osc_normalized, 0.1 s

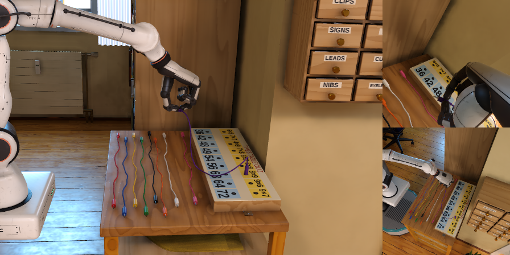R 598 208 943, 1 1 -100, 94 33 1, 0, tips 25 54 154, 28 78 157, 9 64 89, -14 61 80, -31 59 72. Base. Camera 454 -1249 1438, 12 93 -35, 99 -11 5

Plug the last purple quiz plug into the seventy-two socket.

[0.048, -0.132, 0.002, -0.102, -0.030, -0.013, 1.00, 0.000, 0.000, 0.000, 0.000, 0.000, 0.000, 0.000, 0.000, 0.000, 0.000, 0.000, 0.000, 0.000, 0.000, 0.000, 0.000, 0.000, 0.000]
